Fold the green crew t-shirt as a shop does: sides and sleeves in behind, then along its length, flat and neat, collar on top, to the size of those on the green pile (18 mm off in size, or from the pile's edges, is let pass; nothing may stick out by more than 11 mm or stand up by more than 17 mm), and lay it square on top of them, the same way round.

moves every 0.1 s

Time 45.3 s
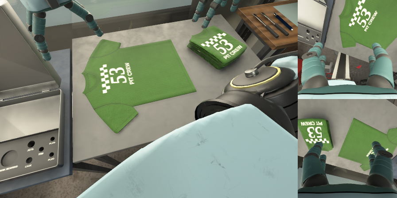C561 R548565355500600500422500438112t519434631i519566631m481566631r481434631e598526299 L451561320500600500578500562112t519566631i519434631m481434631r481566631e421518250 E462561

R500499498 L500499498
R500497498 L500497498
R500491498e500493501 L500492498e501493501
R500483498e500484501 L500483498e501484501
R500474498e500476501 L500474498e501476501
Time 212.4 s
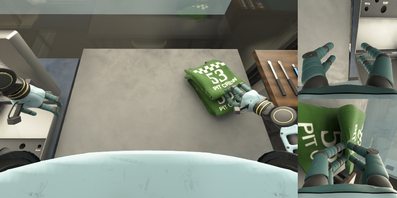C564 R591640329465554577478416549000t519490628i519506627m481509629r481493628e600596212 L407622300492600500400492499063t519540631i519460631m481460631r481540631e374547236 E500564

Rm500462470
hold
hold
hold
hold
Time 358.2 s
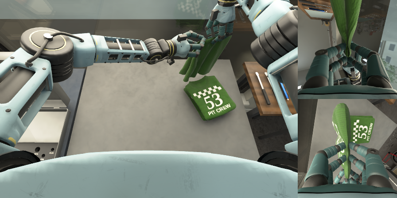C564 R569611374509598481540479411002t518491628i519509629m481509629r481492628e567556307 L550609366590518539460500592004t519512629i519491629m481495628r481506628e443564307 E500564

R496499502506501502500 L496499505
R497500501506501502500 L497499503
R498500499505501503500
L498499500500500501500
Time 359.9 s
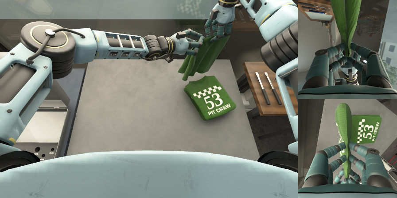C564 R568612376505599489540487409002t518491628i519509629m481509629r481492628e574558305 L549609368590521539460500592004t519512629i519491629m481495628r481506628e444562307 E500564

R499500505504501501500 L498501506500500499500
R499502508505500502500 L499502508
R499503509506500502500 L499503509
R500504508506500502500 L499504509501499499500
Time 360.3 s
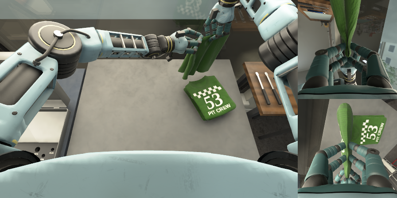C564 R568613379503600494540493408002t518491628i519509629m481509629r481492628e573558306 L549610372590520539461500592004t519511629i519491629m481495628r481506628e447561307 E500564

R500504507506500502500 L499504508
R500504505507500503500 L499505506
R500505503506500503500 L499505504
R501506501505500502500 L500506502
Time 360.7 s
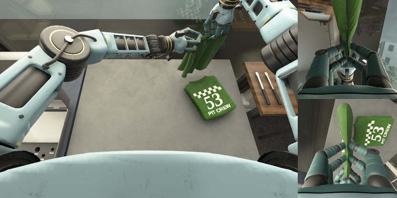C564 R568614382500600500540500408002t518491628i519509629m481509629r481492628e575559305 L549612374590519539460500592004t519512629i519491629m481495628r481506628e451563306 E500564

R501507500 L501507500500500499500
R501509499502500501500 L500510500
R500511499 L500512500e512518493
R501512499502501500500 L500513500
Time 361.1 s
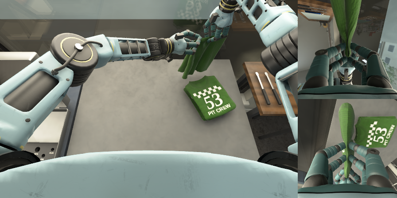C564 R569618383499600502540502408002t518491628i519509629m481509629r481492628e576561304 L550616375590518539460500592004t519511629i519491629m481495628r481506628e454566305 E500564

R500513499 L500514499
R501514498502500500500 L500514499501499499500
R500514498 L500514499
R500513498 L500513498
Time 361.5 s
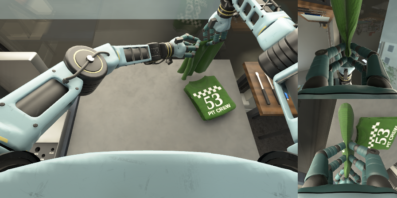C564 R569623383499600504540504408002t518491628i519509629m481509629r481492628e576563304 L551621376590518540460500592004t519512629i519491629m481495628r481506628e459572302 E500564

R500511498501500501500 L499512498
R500509498 L499509498
R500507497 L499507497
R500505496 L499504496
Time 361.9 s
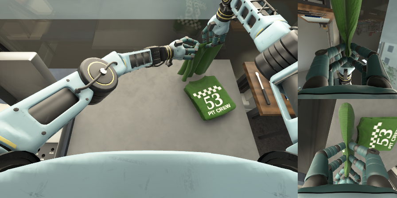C564 R570626383498600504540505408002t518491628i519509629m481509629r481492628e575564304 L551625376590517540460500592004t519512629i519491629m481495628r481506628e464577298 E500564

R500503494 L499502494501500500500
R501502491 L500502490e495504501
R503501488 L501502487e487501505
R504501485e521503493 L503501485501500500500
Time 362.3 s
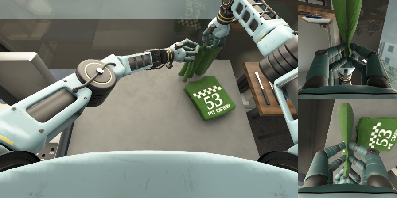C564 R570628381498600504540505408002t518491628i519509629m481509629r481492628e578566303 L552626374590517540460499592004t519512629i519491629m481495628r481506628e463579297 E500564

R505501482 L504499482502500500500
R506501480499500499500 L506499480
R506501478e519512488 L506499478
R507501478e514522486 L506500478501500500500
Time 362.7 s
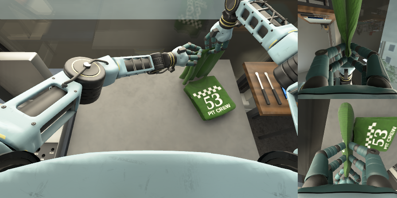C564 R572628376499600504540504408002t518491628i519509629m481509629r481492628e587568298 L554627368590517540460498591004t519512629i519491629m481495628r481506628e457579300 E500564

R507501479499500500500e509527485 L506500478501500501500
R507501480e507526486 L507500479
R508500481e505523488 L506499480501501501500
R507500483e504519489 L506500481501501500500
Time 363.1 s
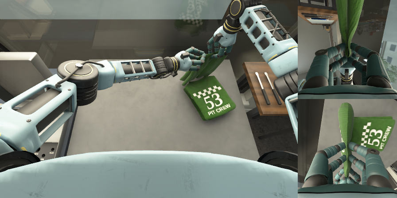C564 R575629370499600503540503408002t518491628i519509629m481509629r481492628e591576293 L557627362590518540460497591004t519512629i519491629m481495628r481506628e453581300 E500564

R506499485499501499500e502513492 L504499484
R504499488e501508495 L503499487502500500500
R502499491 L502499490
L500499494
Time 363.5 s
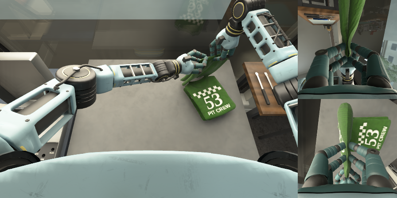C564 R577629366500600502539502408002t518491628i519509629m481509629r481492628e592580290 L558627359590517540460495591004t519512629i519491629m481495628r481506628e451584299 E500564

hold
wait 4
R499499499500500500500
hold
hold
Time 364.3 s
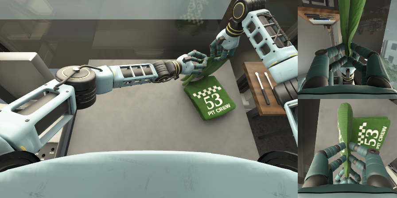C564 R577629366499600502539502408002t518491628i519509629m481509629r481492628e592580290 L558627359590517540460495591004t519512629i519491629m481495628r481506628e451584299 E500564

hold
R501499499 L501498498
R503499498501500500500 L503499497501500500500
R505499498502500501500 L504499497502500500500
R506499497 L505500496
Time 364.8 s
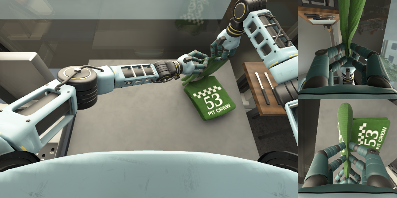C564 R578629366499600502539503408002t518491628i519509629m481509629r481492628e593580289 L559628358590517540460494591004t519512629i519491629m481495628r481506628e452584298 E500564

R505499496502500501500 L505499496502500500500
R505499496502500501500 L504500495
R504499495503500501500 L503500495502500500500
R504500495 L503500494502500500500
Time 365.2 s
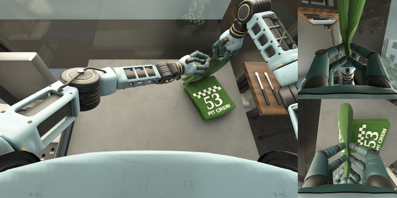C564 R580629366498600505539505408002t518491628i519509629m481509629r481492628e595581287 L561628358590516541460492591004t519512629i519491629m481495628r481506628e454585297 E500564

R503500493503499501500 L503500493503500501500
R503500493503500501500 L503501492503500501500
R503501491503500501500 L502501491504500502500
R503501491503500501500 L502501490504500502500
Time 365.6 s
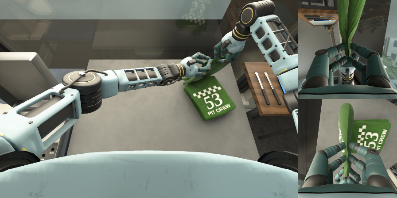C564 R581630364497600508540509409002t518491628i519509629m481509629r481492628e598582284 L562628356590516541460489591004t519512629i519491629m481495628r481506628e454587296 E500564

R504502490503500501500e506508489 L502502490504500502500
R503502490503500502500 L503502489504500501500
R504503489 L503503489505500501500
R504503489502500501500e505508488 L504503488505500502500
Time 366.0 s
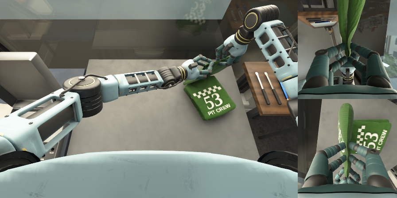C564 R582631361495599511540512409002t518491628i519509629m481509629r481492628e601584280 L564629353590516542461484590004t519512629i519491629m481495628r481506628e454590294 E500564

R504504489503500501500e505508487 L504503488505500502500
R504504489503500501500e505508486 L504503487504500502500
R504503489503500501500e506506486 L503504488504500502500
R504504489503500501500e506505487 L503504488504500501500
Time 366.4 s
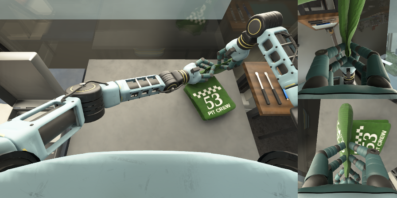C564 R584632358494599514539515409002t518490628i519509629m481509629r481492628e603586275 L565631350589516542461479590004t519511629i519491629m481495628r481506628e454593291 E500564

R503505488503500502500e506506485 L503504488505500501500
R503505488504500502500e506506484 L503504487505500502500
R503506487504500502500e506507482 L503505487505500502500
R504506486504500502500e507506481 L502506486505500502500
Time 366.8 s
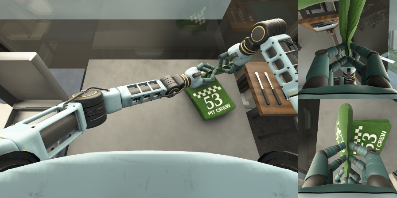C564 R585634355492598518539520410002t518490628i519508629m481509629r481492628e605588270 L567633346589515543462473588004t519511629i519491629m481495628r481506628e455597288 E500564

R504507486504500502500e507505481 L502507486505500502500
R504508486504500502500e507504480 L502507485505500502500
R503508486504500502500e507504480 L503508486505500502500
R503507487504500502500 L502508486505500502500
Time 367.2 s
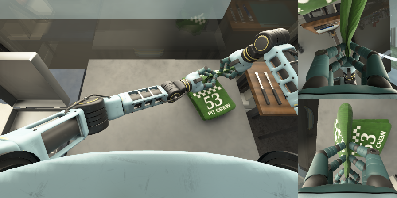C564 R587637351490597522539525411002t518490628i519508628m481509629r481492628e607590263 L568635342589515544463468587004t519511629i519491629m481495628r481506628e456600284 E500564

R502506488505500502500 L502507488505500502500
R501506489505500501500 L502505489505500502500
R501504491505500501500 L501503491504500502500
R500502493504500501500 L500502493504500502500
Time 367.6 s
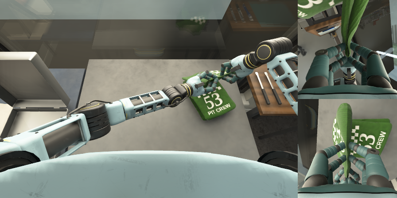C564 R587639348488595527538530413002t518490628i519508628m481509629r481492628e610590257 L569637339588515545463462585004t519511629i519491629m481495628r481506628e456602281 E500564

R500500496 L499501495503500501500
hold
R499500499501500501500
hold
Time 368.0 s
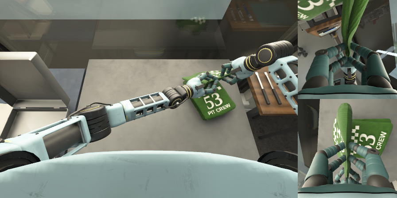C564 R588639347487595529538532413002t518490628i519508628m481509629r481492628e610590256 L569638338588514545464460584004t519511629i519491629m481495628r481506628e457603280 E500564

hold
hold
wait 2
L499499500
hold
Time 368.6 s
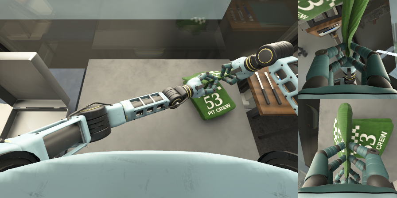C564 R588639347487595530538533413002t518490628i519508628m481509629r481492628e610590255 L569638339588514545464460584004t519511629i519491629m481495628r481506628e457603280 E500564

hold
hold
hold
hold
Le500494507
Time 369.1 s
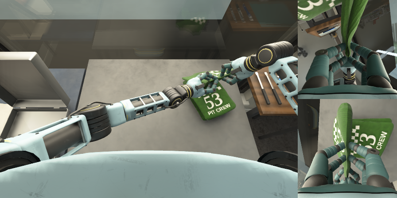C564 R588639347487595530538533413002t518490628i519508628m481509629r481492628e610590255 L569638339588514545464460584004t519511629i519491629m481495628r481506628e457603280 E500564

Le499490512
Le499486516
Le500483518
Le502480520
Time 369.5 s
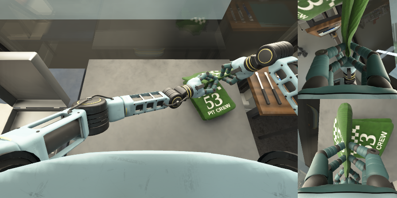C564 R588639347487595530538533413002t518490628i519508628m481509629r481492628e610590255 L569638339588514545464460584004t519511629i519491629m481495628r481506628e456600285 E500564

R499499498 L498499498501500501500e503481518
R500501495502500501500e499503494 L499501496502500502500e503488511
R501503492504501501500e499505488 L500503493503500503500e503496503
R501504490505501502500e499508483 L501504491504499503500e503502497
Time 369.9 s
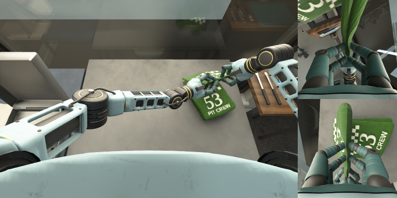C564 R588640346486594532537535414002t518490628i519508628m481509629r481492628e610590253 L569639338588515545465457583004t519511629i519491629m481495628r481506628e457595288 E500564

R502504489505501502500e498508482 L502504489504499503500
R502504490505500502500e497508482 L502504489505499503500
R502505490505500502500e496508482 L502505490505499503500
R501505490506500502500t500525484e495509481 L501505490505499503500
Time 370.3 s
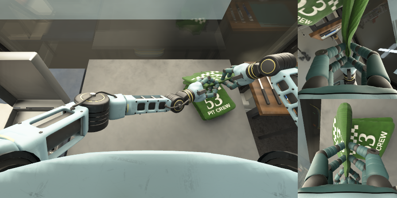C564 R589642343484591537536541416002t518490628i519508628m481509629r481492628e610593248 L570641335587515547465452580004t519511629i519491629m481495628r481506628e458597287 E500564

R502505490506500502500e494509481 L501505490504499503500
R502505490506500502500e493510481 L502505489504499503500
R502505489505500502500e492510482 L502504490505500503500
R502505489505501502500i500464471e491510482 L502505490505500503500
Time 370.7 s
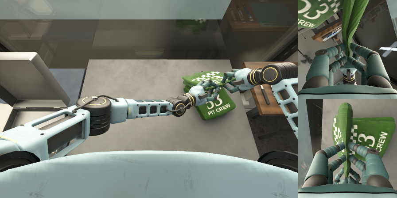C564 R590644340481588543535547419002t518490628i519508628m481509629r481492628e608596241 L571643332586516548466446577004t519511629i519491629m481495628r481506628e459599285 E500564

R502505489505501502500e491510482 L502505490505499503500
R502505490505501502500 L502505490504499503500
R501505491505500502500 L501504491504499503500
R501503493
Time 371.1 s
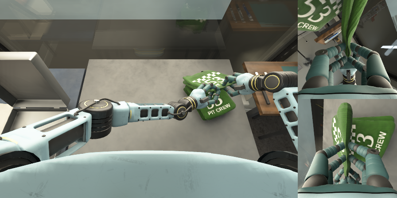C564 R590646338480586548533552421002t518490628i519508628m481509629r481492628e605598235 L572644329585517550468442575004t519511629i519491629m481495628r481506628e460600283 E500564

hold
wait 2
L499499498
L499499498
hold
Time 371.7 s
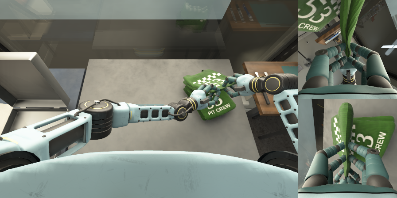C564 R591646337479585548533552422002t518490628i519508628m481509629r481492628e605598234 L572645329585517550468441574004t519511629i519491629m481495628r481506628e460600282 E500564

hold
R499498499e501503500 L499498499e499504501
Re502506501 Le496508502
Re503509501 Le494512503
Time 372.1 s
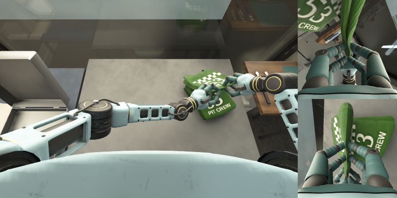C564 R591645337479585548533553422002t518490628i519508628m481509629r481492628e605598234 L572644329585517550468441574004t519511629i519491629m481495628r481506628e459600283 E500564

Re504512501 Le492515505
Re505515501 Le491517507
Re505517502 Le491518509
Re506519502 Le491518511
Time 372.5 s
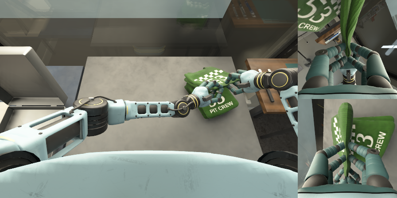C565 R590638335480585548533552422002t518490628i519508628m481509629r481492628e606596232 L572637327585517550468441574004t519511629i519491629m481495628r481506628e456598283 E500564

R499498499e506520503 Le491517513
Re506521503 Le492516514
Re506521504 Le493515515
Re506521505 Le494514515
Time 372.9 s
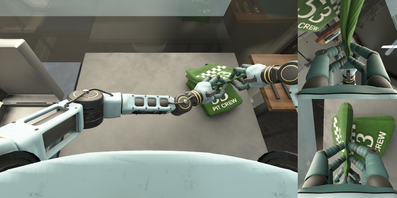C565 R593627335479585548533552422002t518490628i519508628m481509629r481492628e610592233 L575626327585517550468441574004t519511629i519491629m481495628r481506628e456593287 E500564

Re506521505 Le495513515
R499499499e506520505 Le496512513
Re505518505 Le497511512
Re505516505 L499499499e498509510
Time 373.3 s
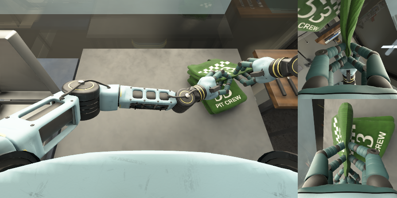C564 R593620339479585548534553422002t518490628i519508628m481509629r481492628e614591238 L574618330584517551467441574004t519511629i519491629m481495628r481506628e454590293 E500564

Re504513504 L499500498e498508508
R499500499e503511504 Le499506506
Re502507503
hold
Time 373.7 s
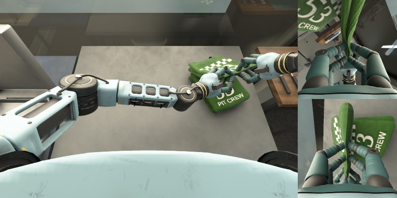C564 R591615336479585548534553422002t518490628i519508628m481509629r481492628e613589236 L573613327584517551467441574004t519511629i519491629m481495628r481506628e452587293 E500564

hold
hold
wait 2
R500500497501500500500 L499500498501500500500
R501499495502500501500 L500500496501500501500
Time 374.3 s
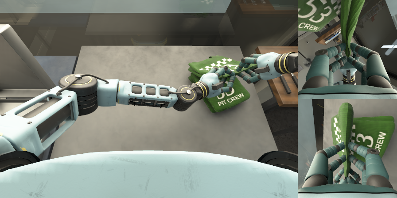C564 R594612340479585548534553422002t518490628i519508628m481509629r481492628e615587240 L575611331585517550468441574004t519511629i519491629m481495628r481506628e454584298 E500564

R501499494503500501500 L501500494502500501500
R501499493504500501500 L501500493
R501500493504500501500 L501500493502499501500
R501500493 L501500493502499501500
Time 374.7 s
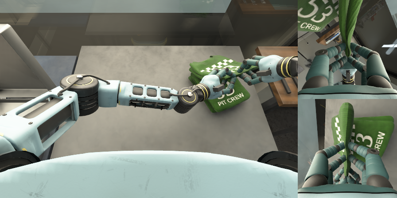C564 R594612338478583552533556424002t518490628i519508628m481509629r481492628e613589237 L576611330584517551468439573004t519511629i519491629m481495628r481506628e454584298 E500564

R501501493503500501500 L501500494502499502500
R502501494503500501500 L501501494
R501501494503500502500 L501501494502500501500
R501500494503500501500 L501501494502500501500
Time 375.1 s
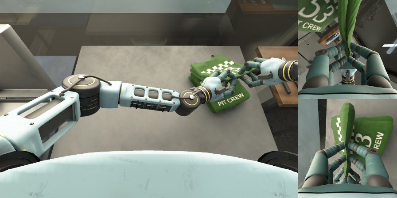C564 R595613336477581554532559426002t518490628i519508628m481509629r481492628e611590234 L577612328584517552469437571004t519511629i519491629m481495628r481506628e456584298 E500564

R501501494503500501500 L501501494502500501500
R501501494503500501500 L501501494502500501500
R501502493503500501500 L501502494502500502500
R500502493504500502500 L500503493503499502500
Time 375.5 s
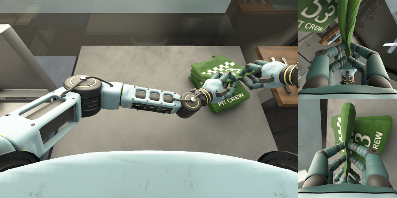C564 R595613335476579557531562428002t518490628i519508628m481509629r481492628e609592230 L577612327583517552470435570004t519511629i519491629m481495628r481506628e456585298 E500564

R500502493 L500503493503499502500
R500504493504500502500m500463470 L500504492503499502500
R500504493504500501500 L500504493503499502500
R500505493504500501500 L500504493503499502500
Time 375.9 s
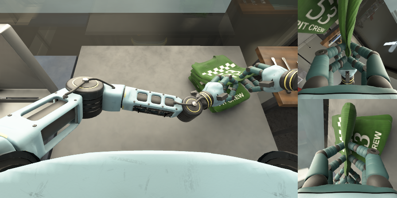C564 R596615333474576560530565431002t518490629i519508628m481509629r481492628e606594227 L578614325582518554470432567004t519511629i519491629m481495628r481506628e458585297 E500564

R499504493503500501500 L499504493503499502500
R499504493503500502500i500464472 L499504494503499503500
R499503495504500502500 L499503495503499503500
R499502496 L499502496503499502500
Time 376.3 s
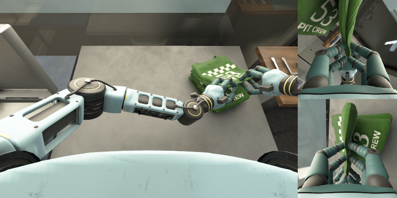C564 R596616331473573563529569433002t518490629i519508628m481509629r481492628e604595223 L578615323581518555472429565004t519511629i519491628m481495628r481506628e459586296 E500564

hold
Rr500536471 L499500498502500501500
R499500499501500500500
hold
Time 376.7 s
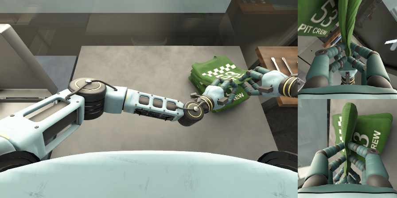C564 R596616331472572564529569434002t518490629i519508628m481509629r481492628e603595222 L578615323581518556472428563004t519511629i519491628m481495628r481506628e459586296 E500564

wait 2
Lm500512494r500487494
L499500499500500499500t499492498i500510496m500507497r500493497
Lt499501500i500499500m500496501r500504501
Lt499506501i500491502m500488503r500512503
